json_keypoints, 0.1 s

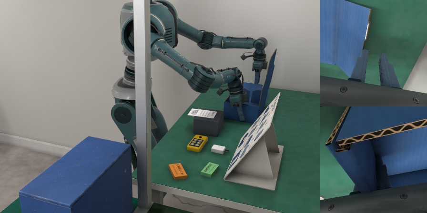R 487 -90 22, 30 -7 -95, 23 97 0, 9. L 570 302 70, 1 2 -100, 23 97 2, 21. Base. Camera 382 -1747 753, -15 91 -39, 99 17 0
{"right": {"points": [450.9, -81.8, 136.1, 483.2, -104.4, 21.8, 490.1, -76.0, 21.9]}, "left": {"points": [568.8, 300.4, 189.7, 574.8, 322.6, 70.1, 565.1, 282.4, 69.3]}, "base": [0.0, 0.0, 0.000]}

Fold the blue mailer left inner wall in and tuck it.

{"right": {"points": [445.8, -82.3, 125.0, 483.2, -105.5, 12.6, 489.4, -79.4, 12.5]}, "left": {"points": [558.4, 272.5, 191.6, 567.9, 292.4, 71.8, 558.0, 251.3, 71.6]}, "base": [0.0, 0.1, 0.000]}
